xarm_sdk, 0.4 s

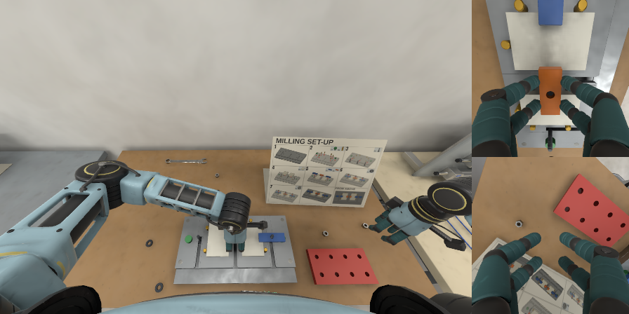R 271 -450 158, 0 0 -100, -57 82 0, 22, tips 19 -19 131, 19 19 131, -19 19 131, -19 -19 131. L 270 0 88, 0 0 -100, -100 0 0, 23, tips 19 20 130, 19 -20 131, -19 -20 130, -19 20 131. Base. Head 0 50. Camera 130 -2 668, 65 0 -76, 0 -100 0
right.set_servo_cartesian([271.4, -449.9, 158.4, 179.8, -0.1, -145.3])
right.set_gripper_position(170)
right.move_thumb(18.6, -19.2, 130.7)
right.move_index(18.6, 19.3, 130.9)
right.move_middle(-18.6, 18.8, 130.7)
right.move_ring(-18.6, -19.3, 131.0)
left.set_servo_cartesian([269.8, 0.3, 87.6, -179.7, 0.1, -90.0])
left.set_gripper_position(178)
left.move_thumb(18.7, 19.6, 130.3)
left.move_index(18.6, -20.0, 130.8)
left.move_middle(-18.6, -19.7, 130.3)
left.move_ring(-18.6, 19.9, 130.5)
base.move(0.0, 0.0, 0.0)
head.move(-0.1, 49.7)

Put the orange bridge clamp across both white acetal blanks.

right.set_servo_cartesian([271.5, -450.1, 158.3, 179.8, -0.2, -145.3])
right.set_gripper_position(171)
right.move_middle(-18.6, 18.9, 130.7)
right.move_ring(-18.6, -19.4, 131.0)
left.set_servo_cartesian([269.4, 0.2, 65.1, -179.8, 0.1, -90.0])
left.set_gripper_position(65)
left.move_thumb(18.7, 13.5, 128.4)
left.move_index(18.6, -9.4, 127.7)
left.move_middle(-18.6, -9.2, 127.1)
left.move_ring(-18.6, 9.4, 127.5)
base.move(-0.1, 0.0, 0.0)
